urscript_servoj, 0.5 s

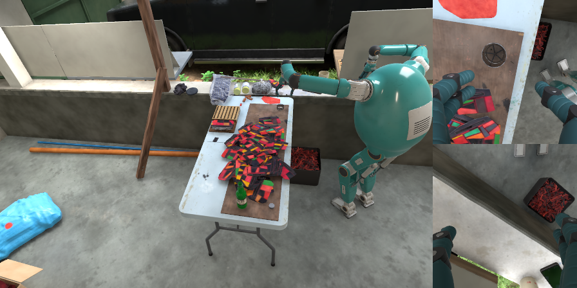R joints 63 75 -40 132 87 -97 -22, 363 -247 166, 0 0 -100, 0 100 0, 126, tips 0 -75 146, 12 74 147, -12 74 147. L joints 93 64 -78 74 -85 82 -94, 582 317 149, 0 0 -100, -56 -83 0, 80, tips 0 49 145, 12 -48 147, -12 -48 147. Torso joints 446. Base. Camera -903 1440 1312, 71 -25 -66, -42 -90 -11
servoj([1.0913, 1.3156, -0.7001, 2.2971, 1.5108, -1.6864, -0.3780]) # right
rq_move(0) # right
set_thumb([0.000, -0.075, 0.146]) # right
set_index([0.012, 0.074, 0.147]) # right
set_middle([-0.012, 0.074, 0.147]) # right
servoj([1.6262, 1.1221, -1.3536, 1.2913, -1.4840, 1.4306, -1.6427]) # left
rq_move(94) # left
set_thumb([0.000, 0.049, 0.145]) # left
set_index([0.012, -0.048, 0.147]) # left
set_middle([-0.012, -0.048, 0.147]) # left
set_torso([0.446])
set_base([0.000, 0.000, 0.0000])

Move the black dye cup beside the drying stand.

servoj([1.0906, 1.3159, -0.6998, 2.2964, 1.5112, -1.6855, -0.3791]) # right
servoj([1.6351, 1.0381, -1.3526, 1.1145, -1.4881, 1.4340, -1.7213]) # left
rq_move(93) # left
set_base([0.000, 0.000, 0.0005])
